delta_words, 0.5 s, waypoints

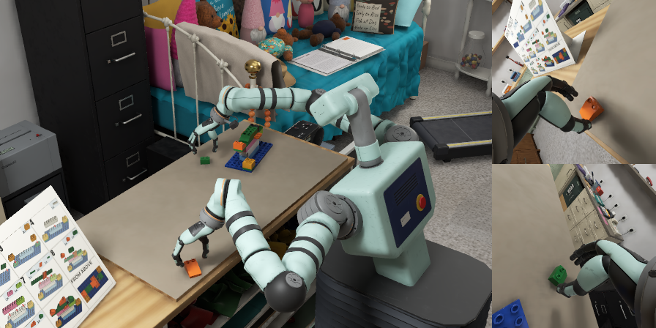R -141 1031 1754, 0 100 1, -100 0 -6, 50, tips 13 8 104, 20 70 105, 5 71 105. L -141 1034 1214, 1 100 0, 91 0 41, 50, tips 12 -8 104, 20 -71 105, 5 -71 105. Base. Camera 1092, 0 53 85, 100 1 0

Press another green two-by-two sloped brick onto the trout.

R right 1 down 4 away 1 close 2t500503500i500497500m500498500 L right 1 up 1 away 1 open 1t500500500i500500500m500500500 B500500500
